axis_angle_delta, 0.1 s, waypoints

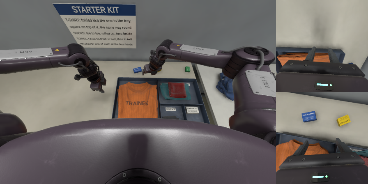R 577 -91 123, 35 9 -93, 23 -97 0, 95. L 425 236 150, 8 1 -100, 100 -3 8, 44. Base. Head 0 63. Camera 120 1 694, 45 0 -89, 0 -100 0

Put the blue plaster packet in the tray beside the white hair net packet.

right position: 1.6 1.7 -0.5; rotation: -0.10 -0.02 -0.99 3.0
left position: 0.0 0.0 0.0; rotation: -1.00 0.08 -0.06 0.4
base: 0.0 0.0 0.0
head: 0.1 0.0
